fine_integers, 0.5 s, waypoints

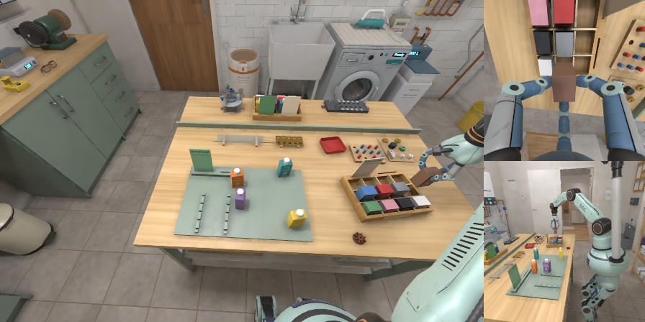R 445 -408 161, -1 0 -100, 94 -34 -1, 38, tips 0 -28 146, 24 13 146, -23 13 146. Base. Camera 47 213 683, 62 3 -78, 5 -100 0
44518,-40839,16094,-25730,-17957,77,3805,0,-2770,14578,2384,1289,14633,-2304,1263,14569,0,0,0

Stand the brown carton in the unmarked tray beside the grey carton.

44637,-41295,11667,-25703,-18116,139,2304,0,-2043,14355,1673,615,14352,-1699,761,14339,-8,-20,0
